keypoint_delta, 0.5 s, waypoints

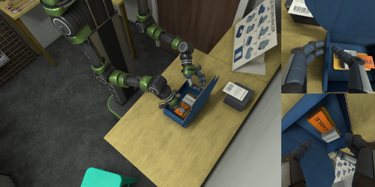R 85 989 502, 39 87 30, -41 -12 90, 82, tips 0 -50 145, 12 49 147, -12 49 147. L 207 1004 607, 52 66 -54, -66 -10 -75, 18, tips 0 17 143, 12 -18 145, -12 -19 145. Base. Camera 1913, -12 86 50, 99 14 0

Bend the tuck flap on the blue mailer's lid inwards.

R442520488571440511650341500t500500500i500501500m500501500 L522560480496499496504501505t500505502i500499501m500499501 B500500500
